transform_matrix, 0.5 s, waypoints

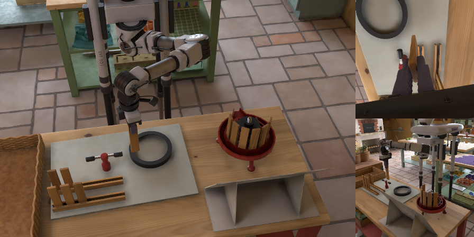R 709 -47 303, 1 1 -100, 98 19 1, 9. Base. Camera 1698 -50 1439, -66 11 -74, 16 99 0
matrix: -0.189 0.982 0.006 0.709 0.982 0.189 0.007 -0.047 0.006 0.008 -1.000 0.303; gripper: 0.009
base: 0.000 0.000 0.000

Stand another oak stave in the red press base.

matrix: -0.565 0.825 -0.007 0.683 0.825 0.565 0.010 0.152 0.012 -0.001 -1.000 0.337; gripper: 0.000
